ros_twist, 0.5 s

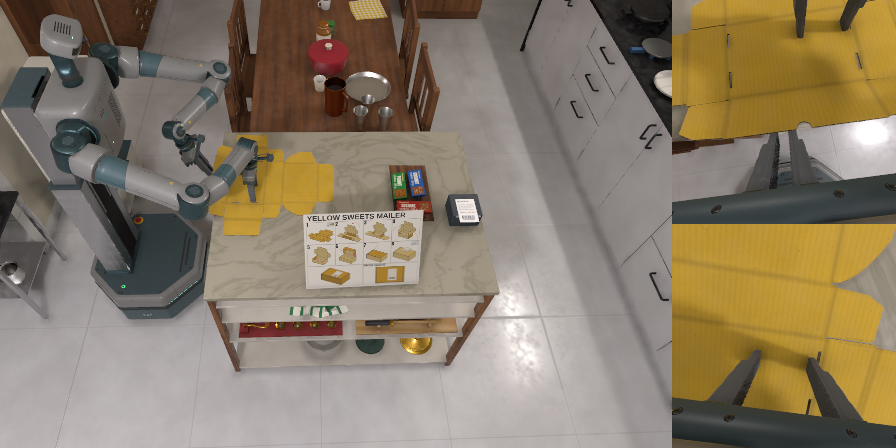R 616 -84 15, 0 0 -100, -2 -100 0, 70. L 428 15 29, 37 0 -93, -2 -100 0, 15. Base. Camera 859 -1394 1637, 5 57 -82, 100 -4 3

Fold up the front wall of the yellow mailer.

right_twist: {linear: {x: 0.000, y: 0.000, z: 0.000}, angular: {x: 0.00, y: 0.00, z: 0.00}}
right_gripper: {position: 0.070}
left_twist: {linear: {x: 0.110, y: 0.036, z: 0.053}, angular: {x: 0.00, y: -0.10, z: 0.00}}
left_gripper: {position: 0.046}
cmd_vel: {linear: {x: 0.000, y: 0.000}, angular: {z: 0.000}}
